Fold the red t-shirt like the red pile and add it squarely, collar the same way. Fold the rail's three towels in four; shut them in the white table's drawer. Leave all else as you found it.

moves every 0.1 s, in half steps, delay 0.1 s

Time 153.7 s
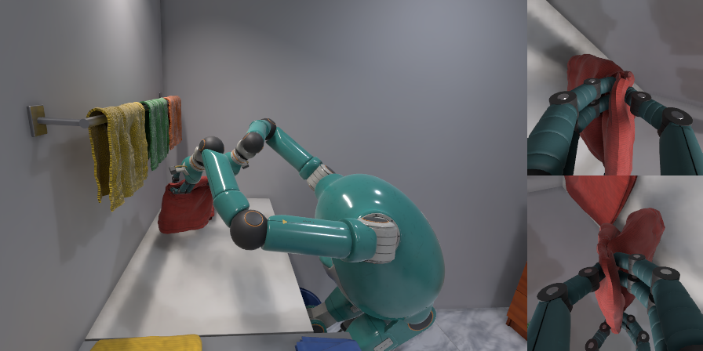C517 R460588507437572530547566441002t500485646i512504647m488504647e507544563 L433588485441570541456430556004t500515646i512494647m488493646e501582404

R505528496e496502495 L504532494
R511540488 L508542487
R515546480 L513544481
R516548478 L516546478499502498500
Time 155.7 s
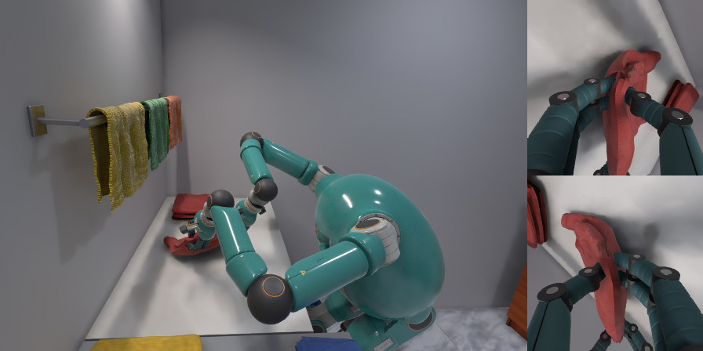C517 R481625481451581532551557435002t500485646i512505647m488504647e494555532 L454625459457579544451439562004t500515646i512494647m488493646e514603373

R521520474e498506473 L519520475498502494500
R519518475499500496500e501504470 L520518477498502494500
R520514477499500496500 L519516475498500494500
R518514477497502497500 L517516475498500494500
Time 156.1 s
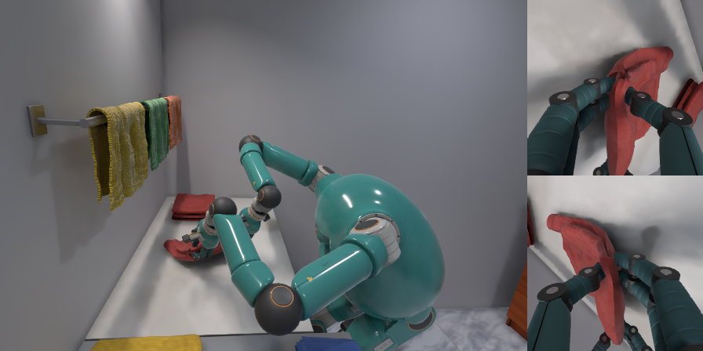C517 R486629475453583531553554435002t500485646i512505647m488504647e494557525 L459629453460581543450442564004t500515646i512494647m488493646e518605367

R518514477497502497500 L518514477496502495500
R518514477499500496500 L518512477496502495500
R518512477499500496500 L516510478
R516512480 L516510480499500496500
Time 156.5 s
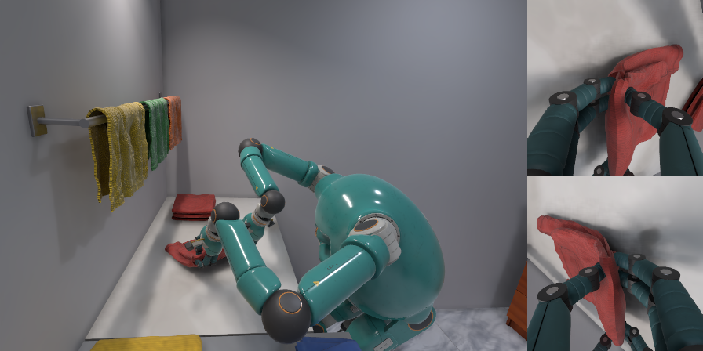C517 R490632470456584531553552433002t500485646i512505647m488504647e494560520 L463632448464583542448445565004t500515645i512494647m488493646e522605363

R516510480499500498500 L516512480496500495500
R515510480499500498500 L515510480
R515508480497500497500 L515510480499502496500
R515508480497500497500 L515508480499502496500
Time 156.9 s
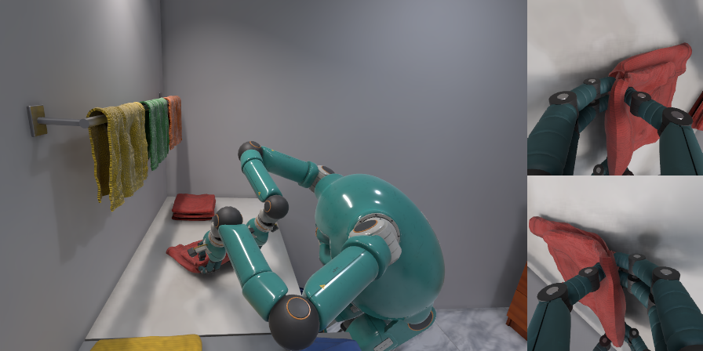C517 R493635465457585530554551433002t500485646i512505647m488504647e494562515 L466634443466585540447447566004t500515645i512494647m488493646e525605360

R515508482 L515508480497500497500
R513508483499502498500 L513506483497500497500
R509504489 L509504489
R503502497
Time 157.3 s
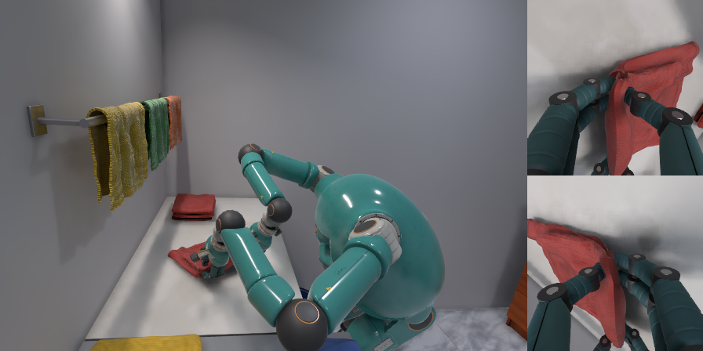C517 R496636461459586530554549432002t500485646i512505647m488504647e495563511 L469636440468586539446449568004t500514645i512494647m488493646e528604357

L500500500499500498500
hold
hold
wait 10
R496492506 L496492506503500501500
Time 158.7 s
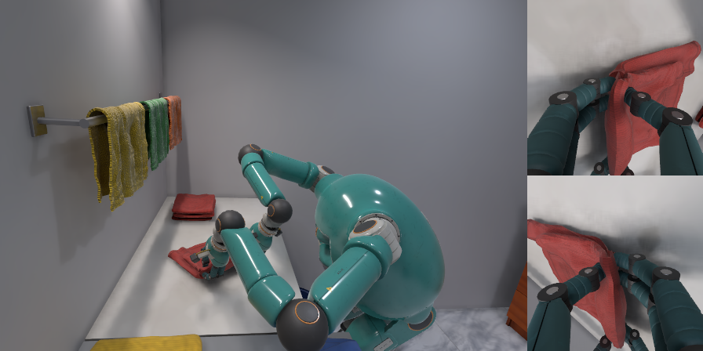C517 R497636461459586529554549432002t500485646i512505647m488504647e495563510 L469636439469587539446450568004t500514645i512494647m488493646e528604357

R491482511501498502500 L489484512503500503500
R488478515 L485478513501498504500
R488478515501500504500 L487476513501498504500
R487476513501500504500e506476513 L488476515501498504500
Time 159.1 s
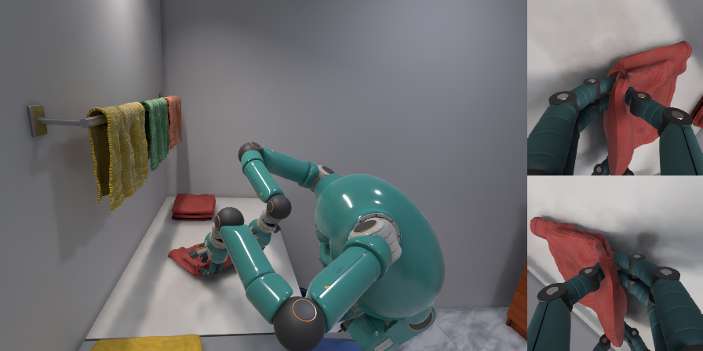C517 R495633463458586529554550432002t500485646i512505647m488504647e494562513 L468633441467586540447448567004t500514645i512494647m488493646e527604358

R487474513501498504500e506476517 L487474513504498505500
R488470515501498504500 L485470513504498505500
R486468515501498504500 L486468515502498506500
R484466514502498506500 L486464515503496508500
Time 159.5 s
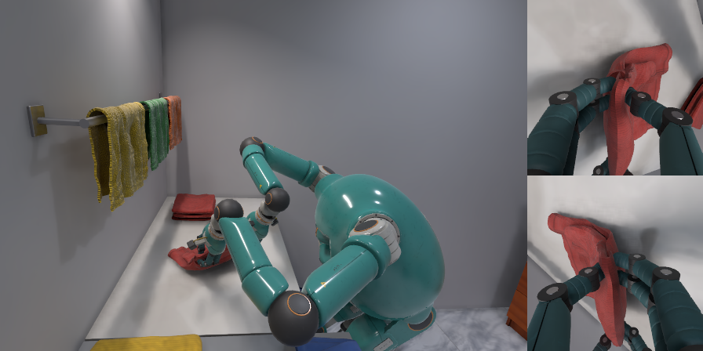C517 R492627466455584530553552433002t500485646i512505647m488504647e495557517 L465627444463584541448445565004t500515645i512494647m488493646e524602360

R484462514502496506500 L483462512503496508500
R482458515502496506500 L481458513503494508500e485478513
R480458517503496508500 L482456515503494508500e485476513
R480456517503494508500 L484454514503494509500
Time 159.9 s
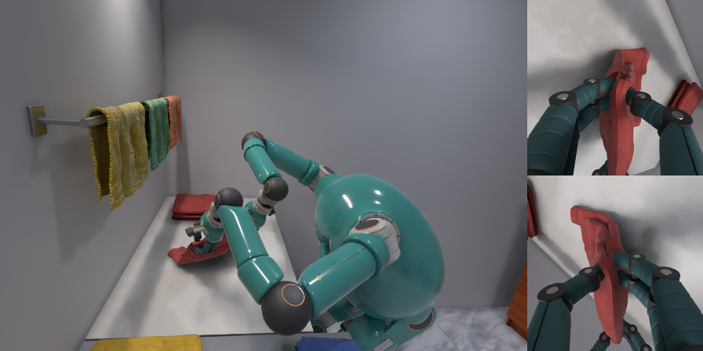C517 R488619469451582530553555435002t500485646i512505647m488504647e496553522 L461619447457581541449441563004t500515645i512494647m488493646e521599363

R482452515504494507500 L482450510505494509500
R484450509503496508500 L484448508505494509500
R487450506503496508500 L489450504503494509500
R491452503503494508500e516472510 L494452500503494508500
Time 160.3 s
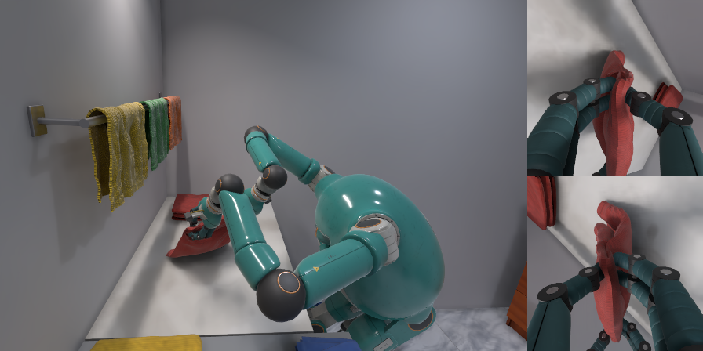C517 R484609473446579529552559438002t500485646i512505647m488504647e499548527 L457608450450576541450436559004t500515645i512494647m488493646e518594366

R493454498502494506500 L497454497502492506500
R496454493501494504500 L499454492502492506500
R499456490501494504500 L500456487501494504500
R502458487501494504500 L503460484501494504500
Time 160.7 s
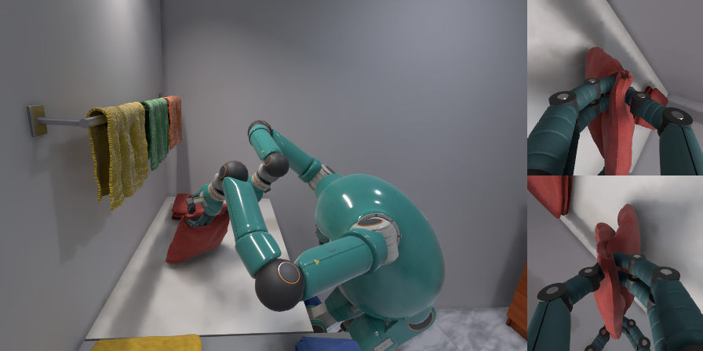C517 R482598472441576528552562441002t500485646i512505647m488504647e502543528 L456597449444573539451433555004t500515645i512494647m488493646e518590367

R503460484501494504500 L506462481501494504500
R505462484501494504500 L508464480501494504500
R507464483499494504500 L510466480499494503500
R507468483499496504500 L510470478499496503500
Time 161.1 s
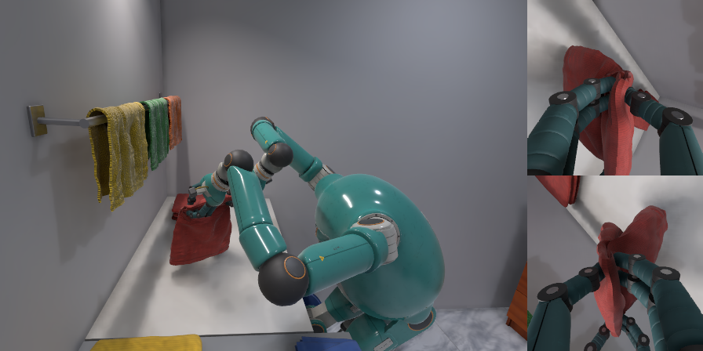C517 R483589469438574525553564444002t500485646i512505647m488504647e504539527 L457589445441571538450431552004t500515645i512494647m488493646e519585365

R507470483501496504500 L510472478501496502500
R508472480501496502500e516482486 L511474477501496502500
R510474480501496502500 L512474479501496502500
R511476482501496502500 L512476479501496502500
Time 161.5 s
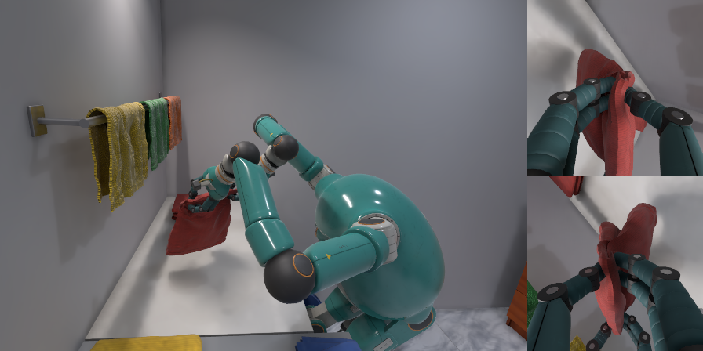C517 R484582465436573524553565446002t500485646i512505647m488504647e507536524 L460582440438570535450430551004t500515645i512494647m488493646e522582363

R510478484501496502500 L510480480501496502500
R505486490 L504488488
hold
hold
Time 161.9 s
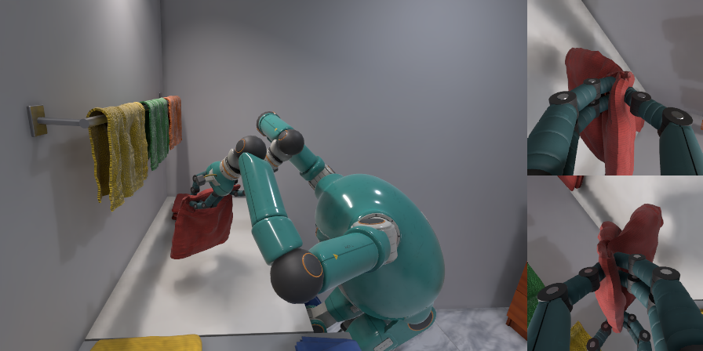C517 R486578462434572522554566447002t500485646i512505647m488504647e509534522 L462578437437570534449430550004t500515645i512494647m488493646e524580361

hold
R500500500
hold
hold
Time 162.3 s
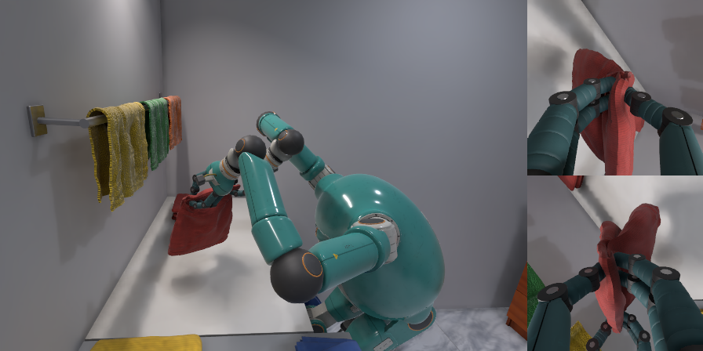C517 R486578462434572522554566447002t500485646i512505647m488504647e509534522 L462578437437570534449430550004t500515645i512494647m488493646e524580361

B500500496
B500500487
B500500475
B500500463
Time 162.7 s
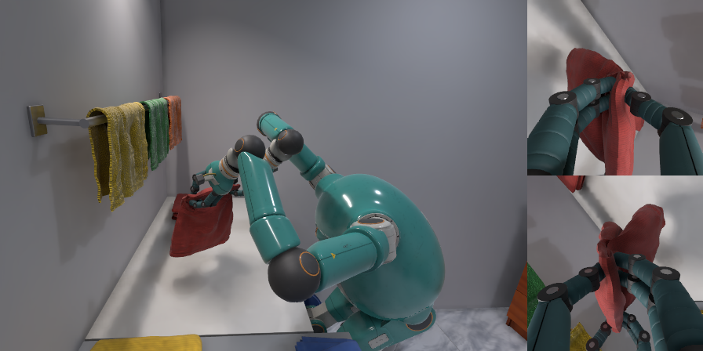C517 R486578463434572523553566446002t500485646i512505647m488504647e510534523 L461578439438570535450430551004t500515645i512494647m488493646e522580362

B500500451
B500500442
B500500435
B500500429
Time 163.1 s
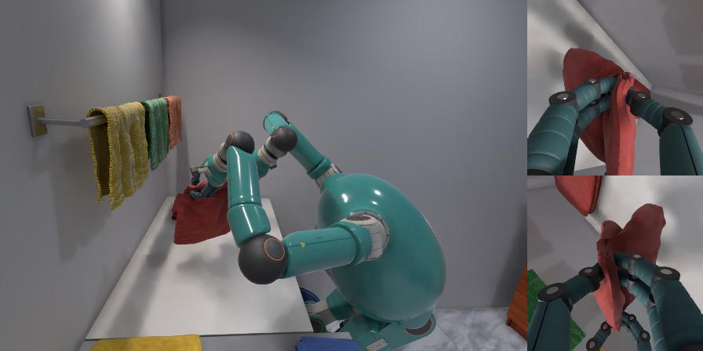C517 R485578480438572532545566439002t500485646i512505647m488504647e517534535 L457578459443570544458430557004t500515645i512494647m488493646e506580374

B500500426
B500500425
B500500426
B500500429
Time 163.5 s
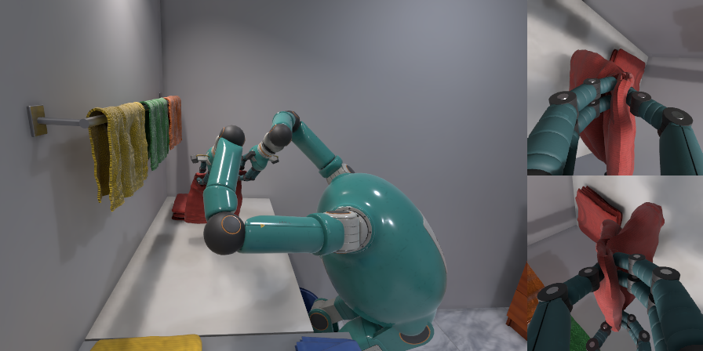C517 R488578505447572545530566431002t500485646i512505647m488504647e532534552 L456578491454570555471430565004t500515645i512494647m488494646e485580398

B500500435
B500500443
B500500452
B500500463
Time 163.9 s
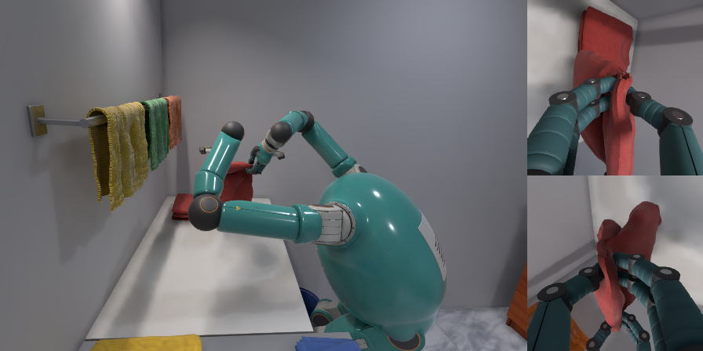C517 R495578527457572555516566426002t500485646i512504646m488504647e548534564 L461578520466570563485430570004t500515645i512494647m488494646e471580422

B500500475
B500500488
hold
hold
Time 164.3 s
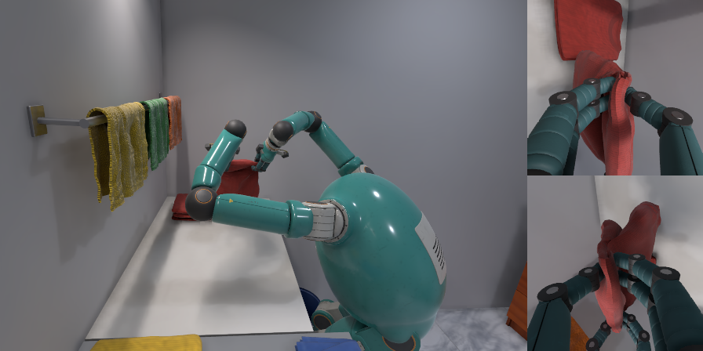C517 R500578536462572558510566425002t500485646i512504646m488504647e555534568 L465578532472570566491430571004t500515645i512494647m488494646e467580433

B500500500
hold
hold
hold
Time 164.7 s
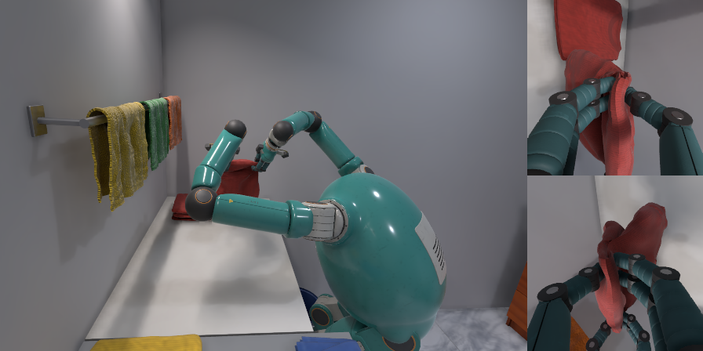C517 R500578536462572558510566425002t500485646i512504646m488504647e555534568 L465578531472570566491430570004t500515645i512494647m488494646e467580433

hold
hold
hold
hold
